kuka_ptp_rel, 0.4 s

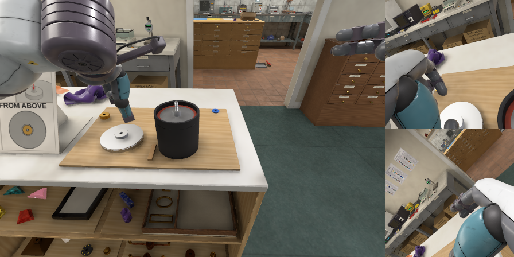R joints 76 29 12 136 76 -90 94, 590 -158 1201, 8 98 -18, 99 -10 -10, 119, tips 21 -14 152, 30 130 154, 6 130 155. L joints 143 64 -90 137 -119 108 -72, 623 282 1020, 18 2 -98, -73 -67 -15, 28, tips 24 -25 133, 25 -92 135, 8 -54 93. Torso joints 290. Camera 260 20 1255, 79 18 -58, 22 -98 0

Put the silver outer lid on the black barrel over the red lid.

R: PTP_REL {A1 0.34, A2 0.07, A3 -0.05, A4 0.01, A5 0.06, A6 -0.09, A7 0.22}
L: PTP_REL {A1 -2.52, A2 2.70, A3 -2.58, A4 -3.00, A5 1.64, A6 -1.04, A7 -2.00}
L: GRIP(28.2)
SET_torso({t1 -1.6})
